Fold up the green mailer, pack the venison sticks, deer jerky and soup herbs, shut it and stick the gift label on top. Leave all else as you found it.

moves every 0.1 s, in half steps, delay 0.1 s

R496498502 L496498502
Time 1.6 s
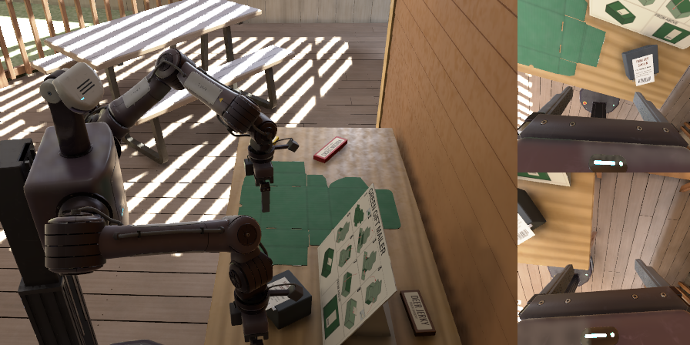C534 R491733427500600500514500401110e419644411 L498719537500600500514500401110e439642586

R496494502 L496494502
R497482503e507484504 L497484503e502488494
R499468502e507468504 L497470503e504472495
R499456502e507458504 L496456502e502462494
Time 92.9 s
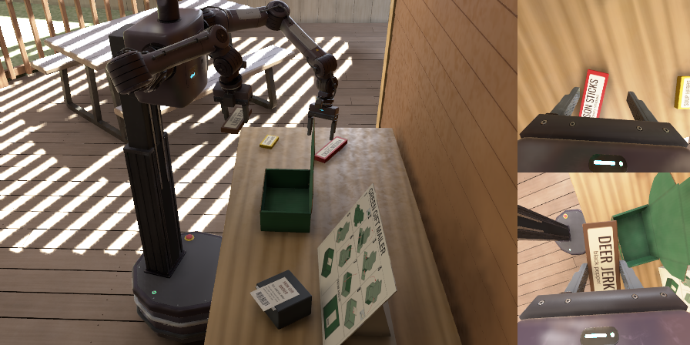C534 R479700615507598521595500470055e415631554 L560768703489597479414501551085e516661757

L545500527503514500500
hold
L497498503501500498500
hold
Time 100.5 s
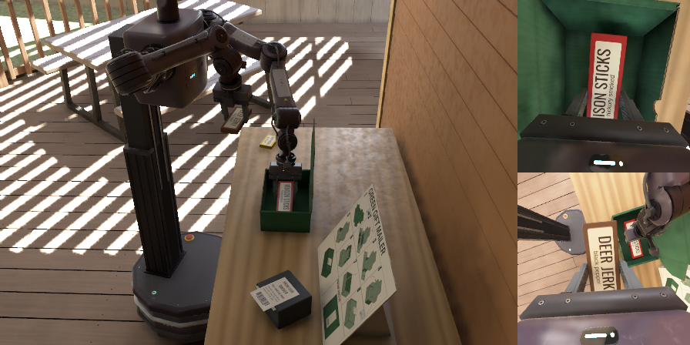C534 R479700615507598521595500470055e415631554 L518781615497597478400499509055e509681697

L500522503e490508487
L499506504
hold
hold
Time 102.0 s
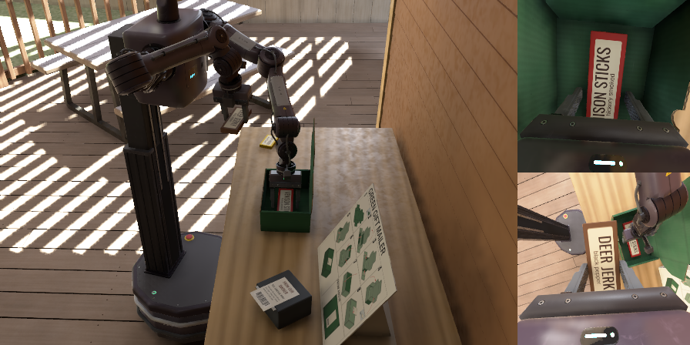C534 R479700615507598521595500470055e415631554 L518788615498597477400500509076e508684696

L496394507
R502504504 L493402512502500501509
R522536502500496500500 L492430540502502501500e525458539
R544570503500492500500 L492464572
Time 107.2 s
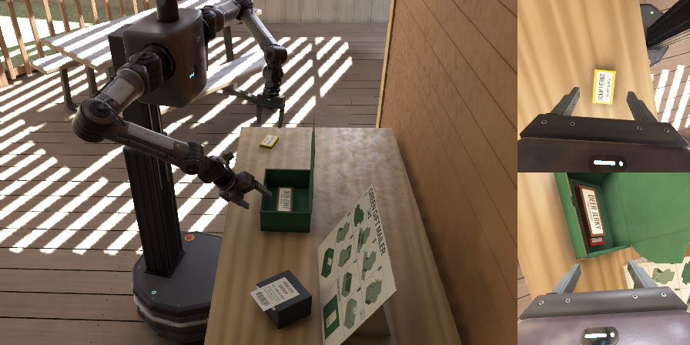C534 R494754578566571524575437478085e388663552 L507768728491597479408500539085e479663797

R476488464501502480500
R493496489
R500500500
hold
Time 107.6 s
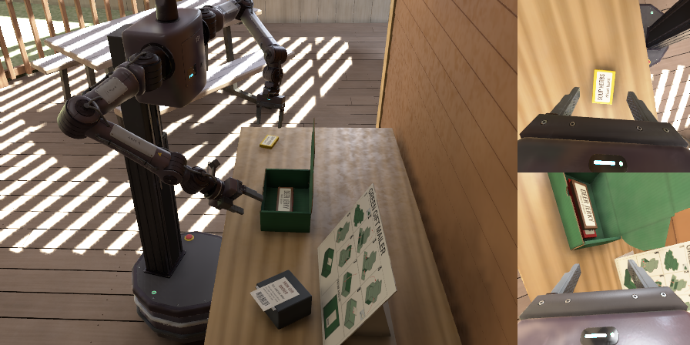C534 R490752572575562523566429476085e378662555 L507768728491597479408500539085e479663797

hold
hold
hold
R497498503
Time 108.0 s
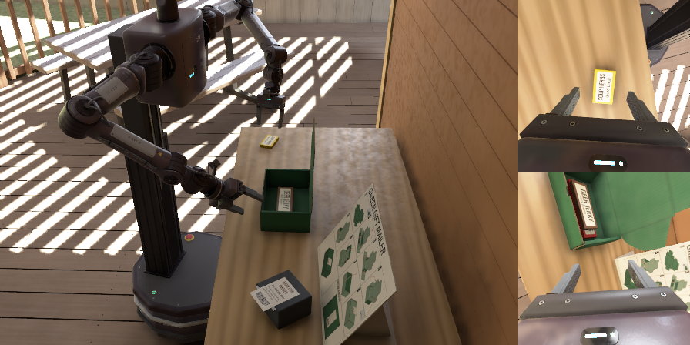C534 R490752572575562523566429476085e378662556 L507768728491597479408500539085e479663797

hold
hold
hold
L497532503
L498566506
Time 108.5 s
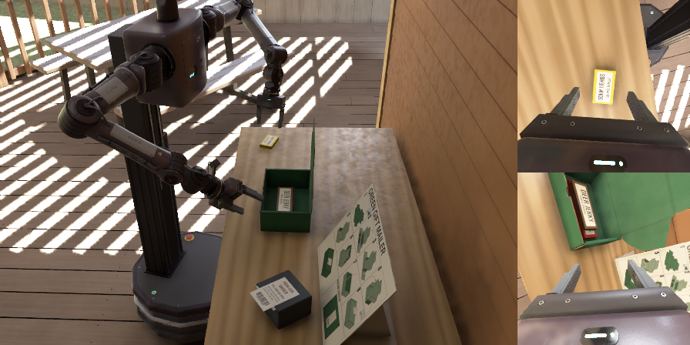C534 R490752572575562523566429476085e378662556 L507768728491597479408500539085e479663797

L498572506
L499560504500502500500
L499550504
L497540503
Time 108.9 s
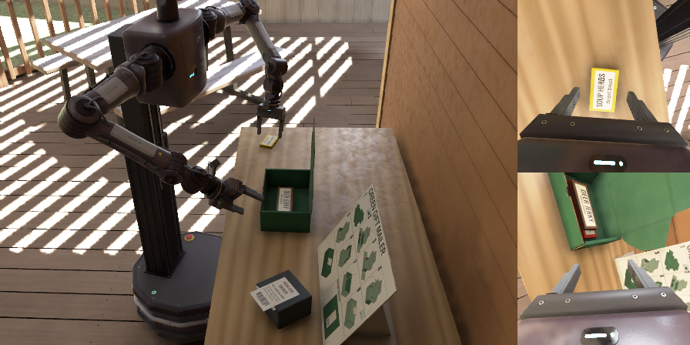C534 R490752572575562523566429476085e378662556 L507782729491597480408500540085e486666793

L496522502
hold
hold
L500498500500500500497
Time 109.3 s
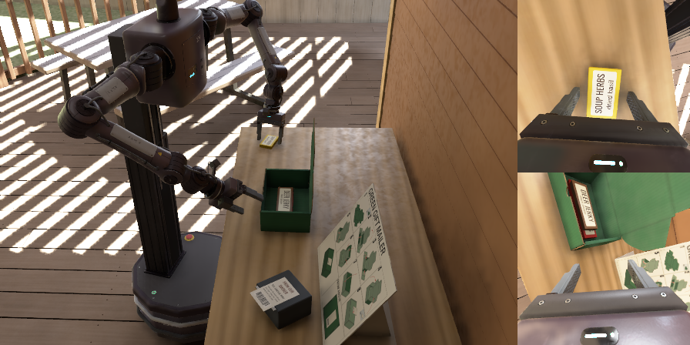C534 R490752572575562523566429476085e378662556 L507788729491597480408500540085e488668791

hold
hold
hold
L499500502500500500497
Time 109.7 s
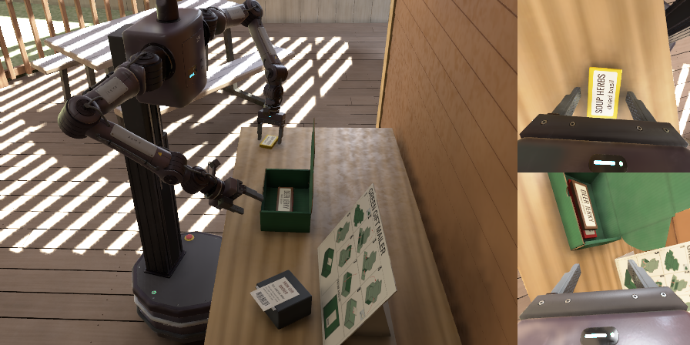C534 R490752572575562523566429476085e378662556 L507788729491597480408500540082e488668791

hold
L497500500500500500497
hold
L499498502500500500497
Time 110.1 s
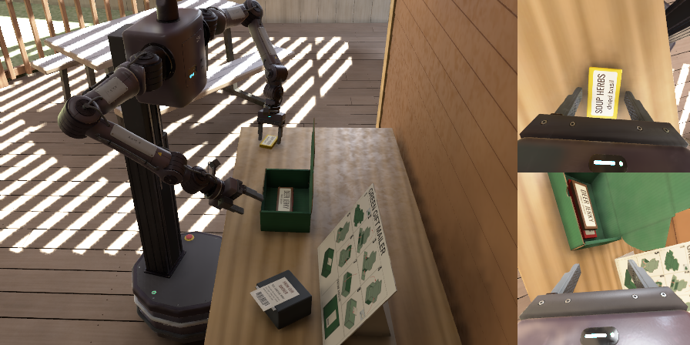C534 R490752572575562523566429476085e378662556 L507788729491597480408499540076e489668791

hold
L499498502500500500497
hold
L499500502500500500497
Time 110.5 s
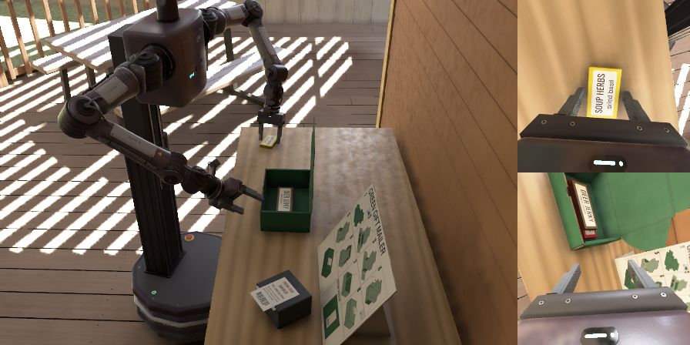C534 R490752572575562523566429476085e378662556 L507788729490597480408499540070e489668791

hold
L497500500498500499497
hold
L499498502500500500497
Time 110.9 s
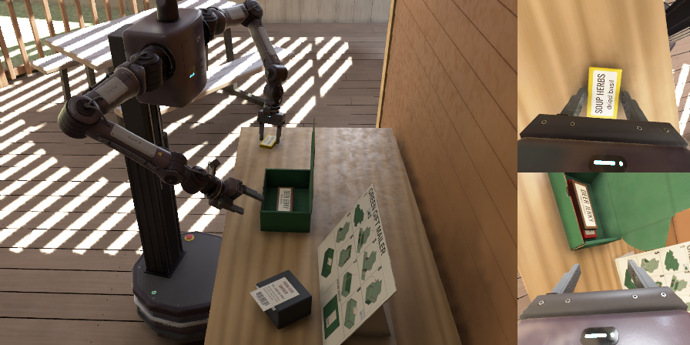C534 R490752572575562523566429476085e378662556 L507788729491597479408500540064e488668791

hold
L500500500500500500497
hold
L497498500500500500497
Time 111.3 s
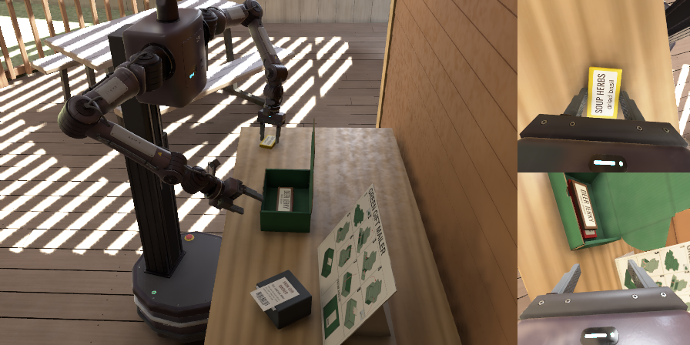C534 R490752572575562523566429476085e378662556 L507788729490597479408500540058e488668791

hold
L499498502500500500497
hold
L500494500500500500497
L500466500500500500497
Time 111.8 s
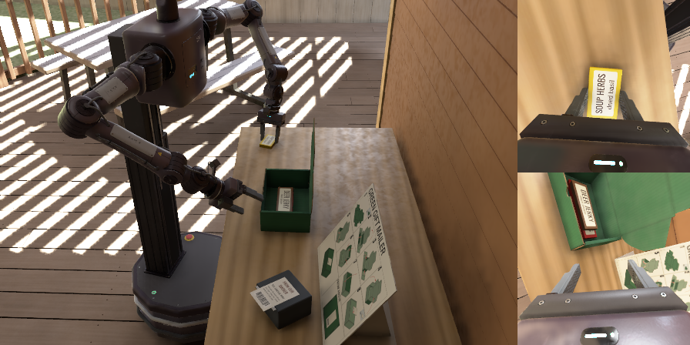C534 R490752572575562523566429476085e378662556 L507788729490597480408499540054e488668791

L499434502500500500497
L497420500
L496426502500500500497
L497456500
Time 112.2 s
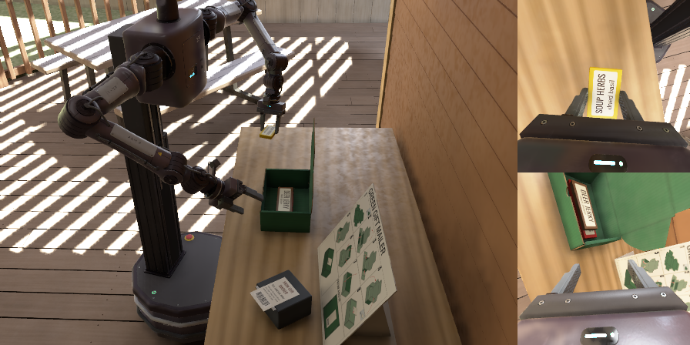C534 R490752572575562523566429476085e378662556 L507774729491597479408500540054e483665795

L500486500500500500500
hold
hold
hold
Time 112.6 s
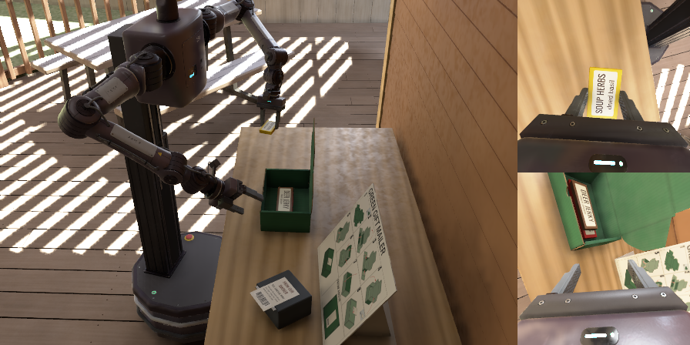C534 R490752572575562523566429476085e378662556 L507771729491597480408500540054e480664797

hold
L496498502
L496500502
hold
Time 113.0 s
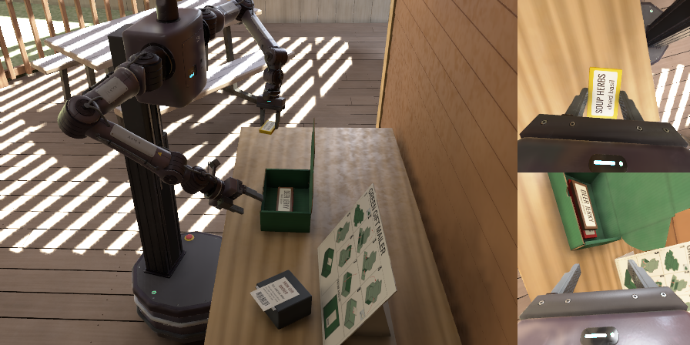C534 R490752572575562523566429476085e378662556 L507771729491597480408500540054e480664797

hold
L499498502
hold
L499494476500498500500
L501484433501496498500
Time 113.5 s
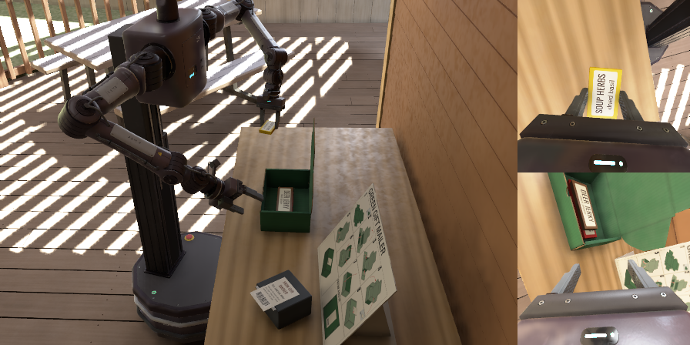C534 R490752572575562523566429476085e378662556 L507771729491597480408499540054e480664797

L506480403503494497500e579502449
L508482391501492498500
L510484391501490498500
L508486394500490500500
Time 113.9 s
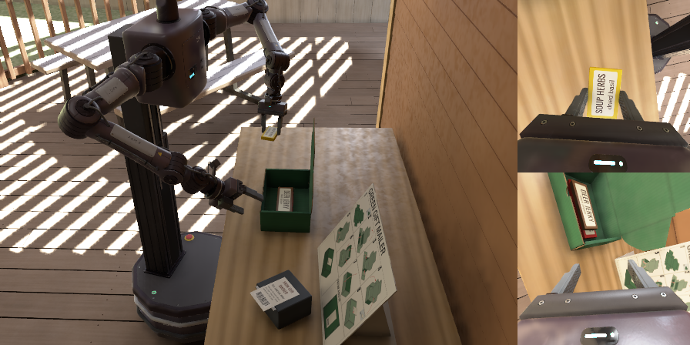C534 R490752572575562523566429476085e378662556 L509767708493598480406500535054e494664787

L511486394499490502500
L512486395499490502500
L512484395499488502500e553504409
L511482394499488502500e546502405
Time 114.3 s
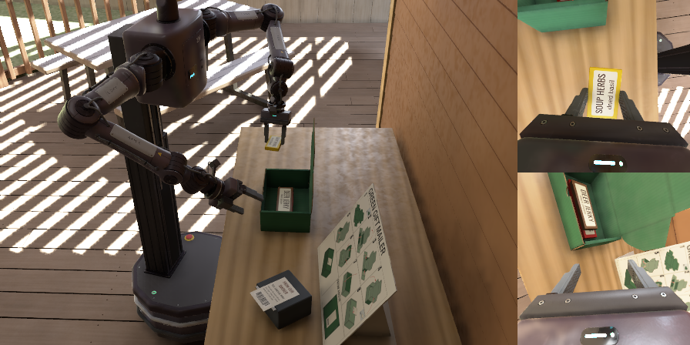C534 R490752572575562523566429476085e377662556 L512764684494598480404499527054e510667768

L511480394497490500500e536504407
L509480396497490500500e529502404
L507482396499490502500e521504403
L507484396499490502500e514506399
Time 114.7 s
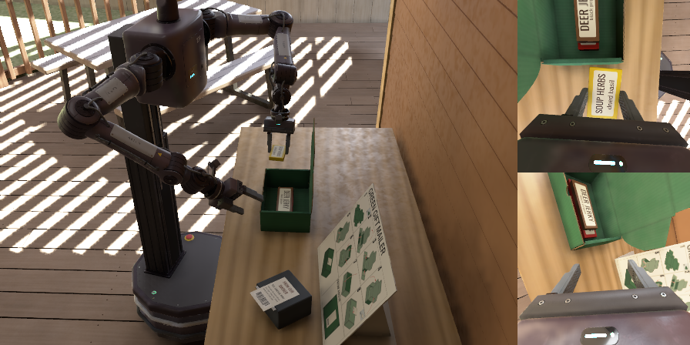C534 R490752572575562523566429476085e377662556 L514760660494598479402498519054e518667747

L505488395497490500500e507504399
L507492396498492499500
L508498394500494497500
L505502395500494497500
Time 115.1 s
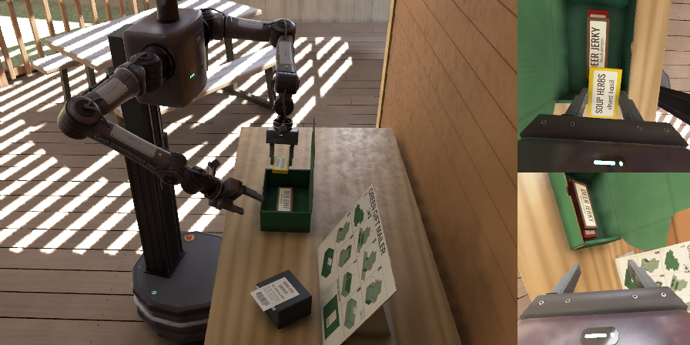C534 R490752572575562523566429476085e377662556 L516759636495597478401498513054e520668725

L506514406500496497500
L506534427500496497500
L507556454
L507574482
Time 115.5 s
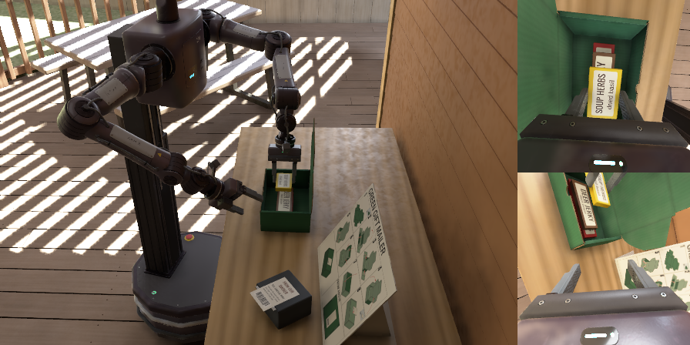C534 R490752572575562523566429476085e377662556 L517764616497598479400499509054e515672704

L504574501e481536479
L502560507e485526487
L500538506498500499522
hold
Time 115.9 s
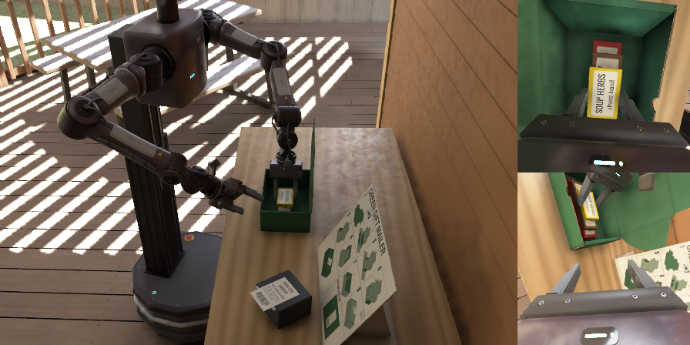C534 R490752572575562523566429476085e377662556 L518778615497598478400499509055e510679698

hold
hold
hold
L499498504
